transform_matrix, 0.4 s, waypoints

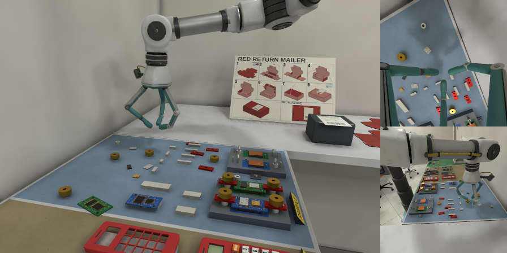R 564 -367 48, 4 -4 -100, -83 -56 -1, 24, tips 0 -18 168, 16 9 168, -16 9 168. Base. Camera 308 315 298, 21 -93 -30, -97 -22 2
matrix: 0.561 -0.827 0.038 0.564 -0.826 -0.562 -0.038 -0.367 0.053 -0.010 -0.999 0.048; gripper: 0.024; thumb: 0.000 -0.018 0.168; index: 0.016 0.009 0.168; middle: -0.016 0.009 0.168
base: 0.000 0.000 0.000

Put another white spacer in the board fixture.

matrix: -0.064 -0.996 0.058 0.628 -0.996 0.061 -0.058 -0.368 0.055 -0.062 -0.997 0.048; gripper: 0.023
